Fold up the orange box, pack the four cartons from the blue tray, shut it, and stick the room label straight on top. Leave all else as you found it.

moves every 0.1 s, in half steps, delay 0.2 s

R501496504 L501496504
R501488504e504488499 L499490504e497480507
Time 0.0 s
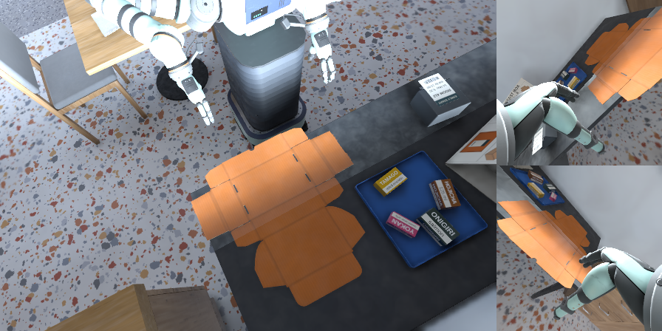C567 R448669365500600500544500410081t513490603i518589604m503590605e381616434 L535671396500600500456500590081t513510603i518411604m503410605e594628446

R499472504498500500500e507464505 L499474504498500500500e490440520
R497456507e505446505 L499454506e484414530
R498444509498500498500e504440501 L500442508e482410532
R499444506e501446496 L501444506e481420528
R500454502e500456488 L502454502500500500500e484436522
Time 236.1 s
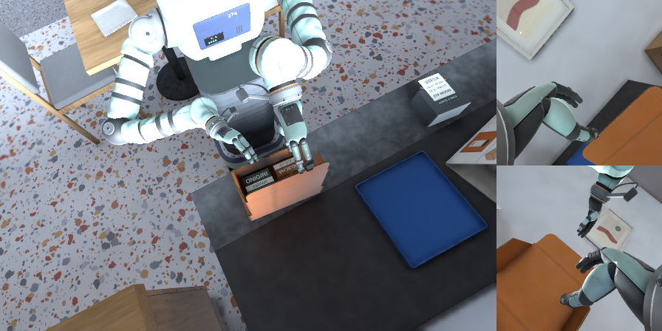C567 R485669322556552436532414459053t513507604i518572605m504572605e378675355 L512634303512593466468536588053t513494605i518428605m503427605e529648389

R554526475489494494500e548518496 L502562457509498502500
R536508454495498497500e537496491 L502568487507500505500
R520498465 L504546501
hold
hold
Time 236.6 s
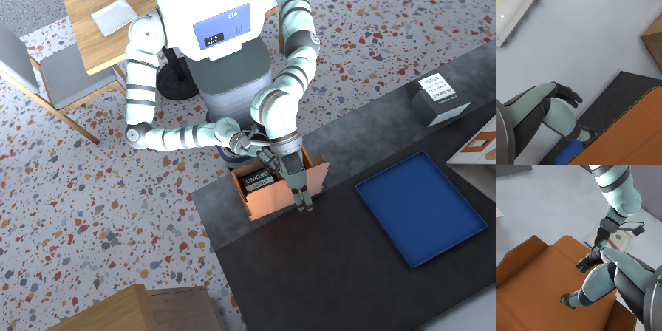C567 R500677316563541434528409471053t513507604i518572605m504572605e391684356 L511650289510597476465526590053t513494605i518428605m503427605e520640388

R498494502
hold
L501498504
L494496520
L483494546
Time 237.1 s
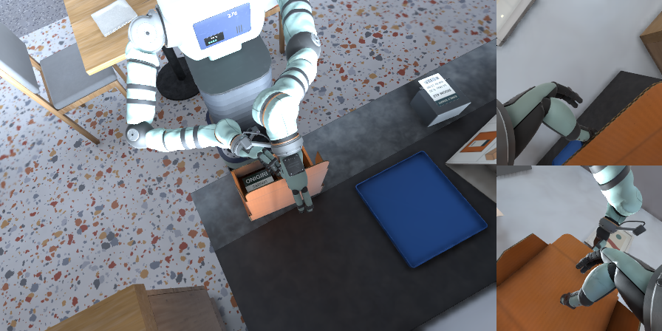C567 R500677315563541434528409471053t513507604i518572605m504572605e392684355 L512651290510597476465526590053t513494605i518428605m503427605e521641388

R501496504 L478496564502500502500
L479500567507500503500
L478508564513500504500e515524505
L480516555520500508500e516500501
R500498502 L483524546529500511500e510488500
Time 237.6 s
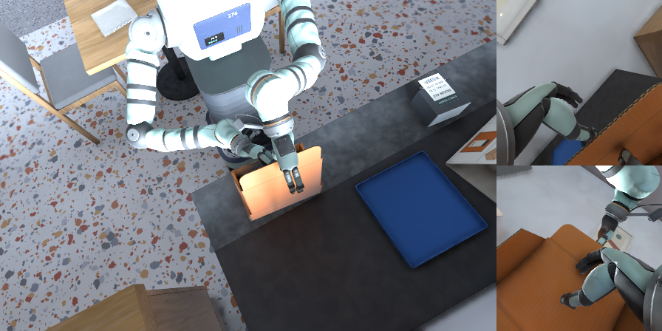C567 R500677315563541434528409471053t513507604i518572605m504572605e392684355 L507651302508597478464524590053t513493605i518428605m503427605e526652389

R502500500m499502501 L487530535533500512500t500504500e502484498
R503508495 L491538524535500513500t499508500e493486497
R505516493m499505501 L495546517536500515500t499511500e483492495
R504522491 L498552511535500513500t499515500e477494496
R506526489m498505500 L499550506531500512500t499517500
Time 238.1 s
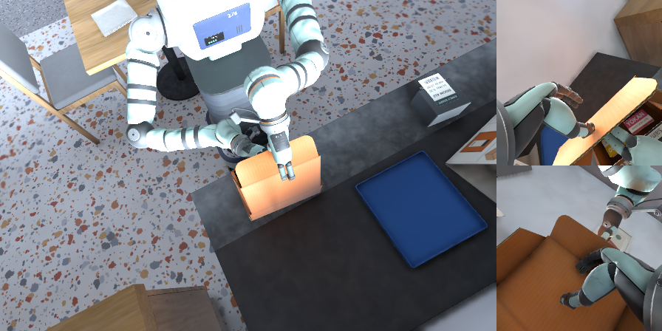C567 R500679316563540433528408471052t513507604i518572605m504570605e392685356 L503659312498600505463495593043t513483604i518428605m503427605e528650389

R504526491m498506500 L501546504527500511500t499516500
R505528493m498506500 L502540502520500508500t499512500
R503522495 L502528502513500504500
R502510498 L500514502504500501500t500501500
R502502498 Lt501491501i500504500m500503500
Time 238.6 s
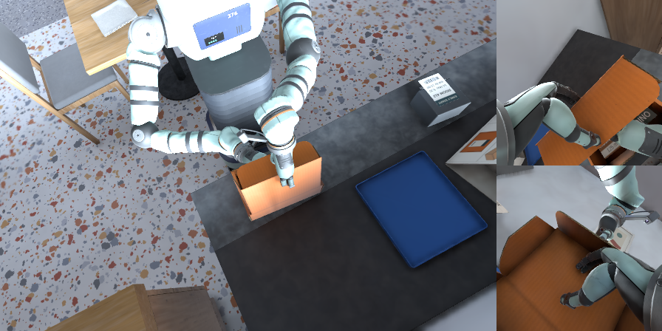C567 R501687314563540433528408471053t513507604i518572605m503574605e393688358 L502670313488594531465467588063t512503604i518427605m503427605e521646388

Lt501488501
Rm500500501
Lt501491501i500505500
Rm500499501 L501500504
hold
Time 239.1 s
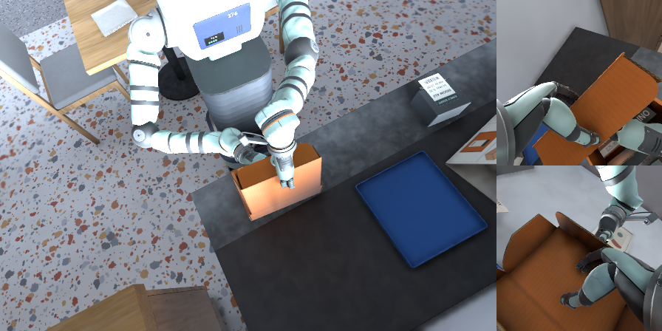C567 R501687313563540434528408471054t513507604i518572605m503574605e393689358 L502671313488594532465466587060t512500604i518428605m503427605e520646388

R491498514507502505500m500499500
R469500547517504515500e469486498
R449500571525506522500e453480499
R432496577527508525500e445480503
R420492559525502526500e433466503
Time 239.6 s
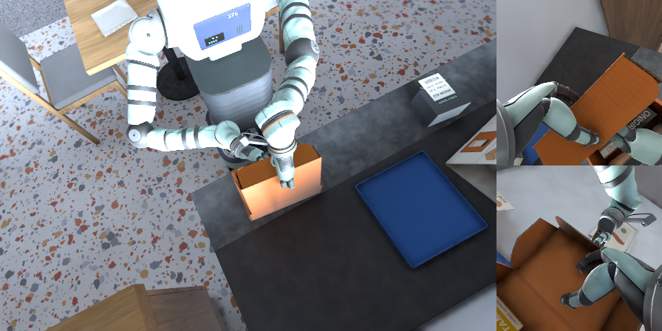C567 R496688320558550436533413463053t513506604i518572605m503573606e390688358 L503671313488594532465466587058t512500604i518429605m503429605e520646388

R414488529523494524500e414432499
R410486500519484523500e398396502
R408484478516476521500e393368513 Li500504500m500503500
R407482465518472519500
R414482458518470517500
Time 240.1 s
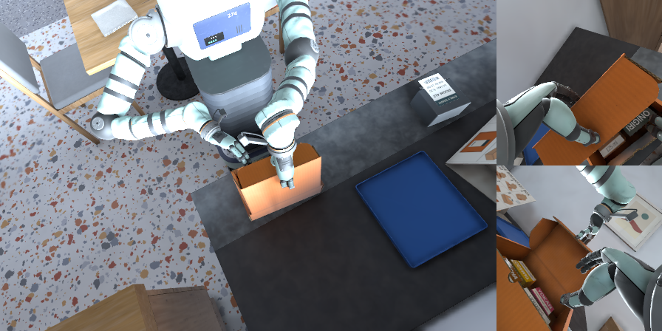C567 R473687329548574452553432449053t513506604i518572605m503573606e368673359 L502671313488594532465466587058t512499605i518429605m503429605e520646388

R436486447513468514500
R477494433505466507500
R508500427502466500500 Lt500493500
R524502434499468496500
R528502458497476496500
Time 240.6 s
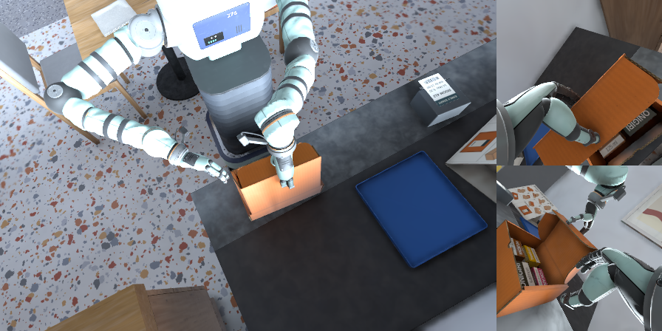C567 R458686315550583475574444463053t513506604i518572605m503573606e354643364 L502671313488594531465466587057t512499605i518430605m503429605e520646388

R532502496498488498500
R528500519 L499502506t500492501
L500510508
R502500510 L498520511m500501500
R496508513 L496530513
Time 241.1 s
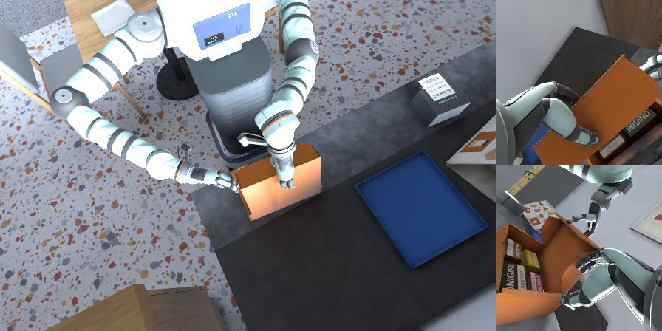C567 R466687309555582482578442474053t513506604i517572605m503573606e364639357 L502672313488594531465466587057t512499604i518430605m503430605e520646388

R495514517 L497532517496500499500i500502500
R495516517 L496526521489500496500t501491500
R495514517 L494522524485500495500e537548513
R495514517 L494522524482500493500e544536514
R479516508 L495524525482500491500e540534516
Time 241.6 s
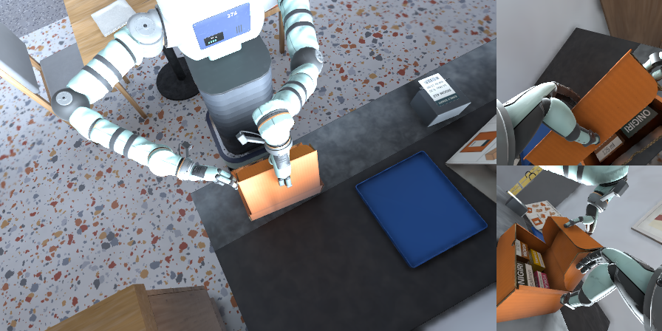C567 R464690312555582481577442474053t513506604i517572605m503573606e362642358 L501678316490596525464473590056t511499604i518431605m503430605e525656389

R441516491 L493524526480500492500e532538518
R430512485 L493524524478500492500m500502500
R462506493 L493524524478500492500t500493501
L494520522482500493500
hold
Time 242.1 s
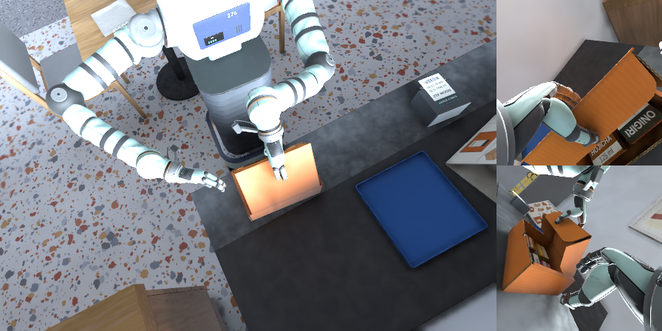C567 R453694312555582481577442474053t513506604i517572605m503573606e356643362 L499683322499600503463496593056t512499604i518431605m503429605e535667394

R502496502 L501506504500500500500
hold
hold
R492490510500514498500 L498516511487500495500
R484482520497530496500 L494530520473500489500
R480480524495536497500 L493534526467500486500
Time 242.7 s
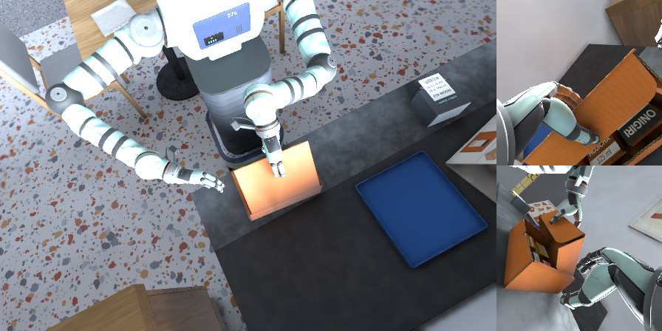C567 R453694312555582481577442474053t513506604i517572605m503573606e356643363 L498685323501600497463503593056t512499605i518431605m503429605e537671396

R478480523495536495500e463592552 L494536524467500486500
R475478519495538495500e473584550 L494538522467500486500
R477478517495538495500 L494536520469500488500
R479480518495538495500 L492528522478500492500
R479478518495538495500 L489518527t500494500
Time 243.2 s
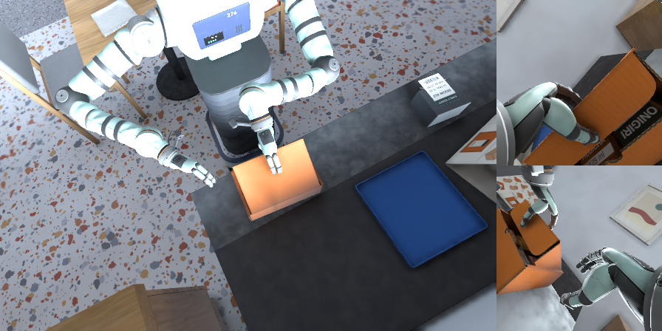C567 R447690316549579463564439453053t513506604i518572605m503573606e345662376 L497694328513593467465535587056t512498605i518430605m503429605e543681403

R480478520495538493500 L489508527509502504500i500505500
R480480520495534495500 L490504520524502509500e487506496
R488486513495522497500 L495510513531500512500t501494500e484502493
R497494505 L498516511531500512500t501500500i500497500m500499500e485504495
L498518509522500510500e489506498
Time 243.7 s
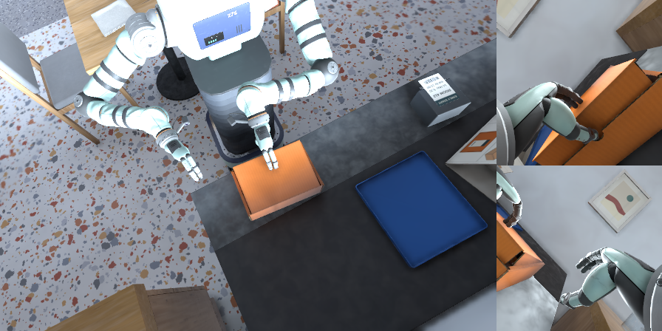C567 R440684321537575445542434438053t513506604i518572605m503573606e345679384 L494698333513593466466537587051t512493605i518431605m503429605e542687406

L501512504511498504500i500495500
Li500498500
L501498504500500500500
Li500501500
hold
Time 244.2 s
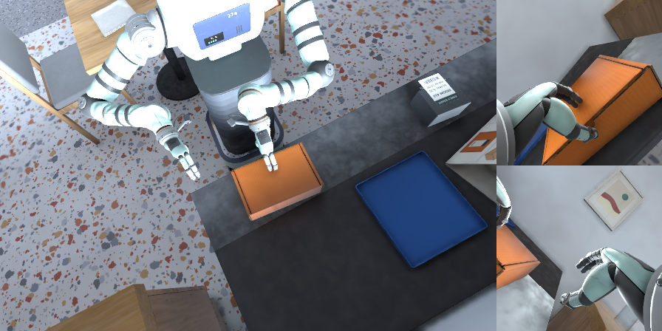C567 R440684321535574443539433437053t513506604i518572605m503573606e346681385 L493702335507598482464520591053t513493605i518427605m503428605e539688406

hold
L502504502502500502500
R502496502 L502508502505500503500
Lm500501500
hold
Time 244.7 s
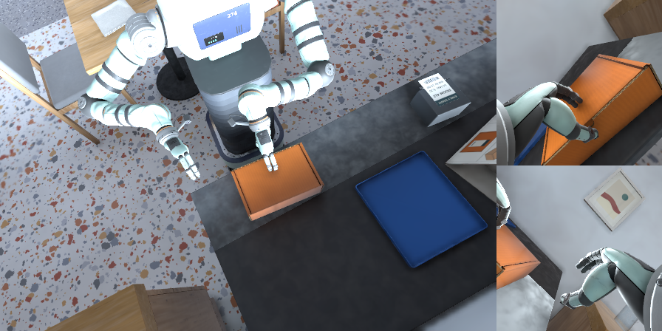C567 R440684321535574443539433437053t513506604i518572605m503573606e346681385 L493703335507598483464518591053t513493605i518428605m504427605e540688406

hold
R530478478504490511500t500496500i500504500m500503500 L500462502t500497500i500504500m500504500
R558462456510480520500t500490500i500510500m500509500 L505426503t500492500i500509500m500510500
R558466456511476524500t500486500i500515500m500514500 L528420507498500498500t500489500i500512500m500512500e508476488
R546480466511476526500t500486499i500513499m500514500 L551428512493500497500t500490500i500507500m500510500e533478500
R532492477511476526500 L571432518489500496500t500497500i500505500m500505500e549484513
